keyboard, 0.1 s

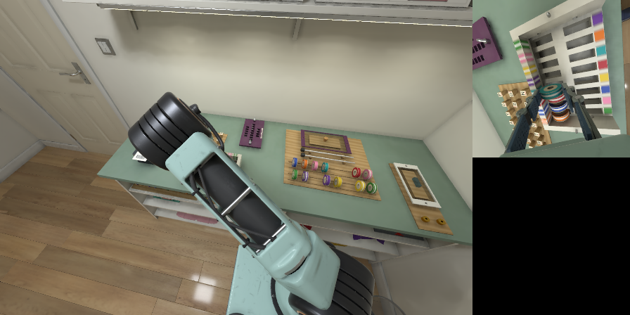R -132 671 545, 6 95 31, -18 31 -93, 51. Base. Camera 1563, 0 78 63, 100 0 0

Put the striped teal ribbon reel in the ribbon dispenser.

> f5 x9
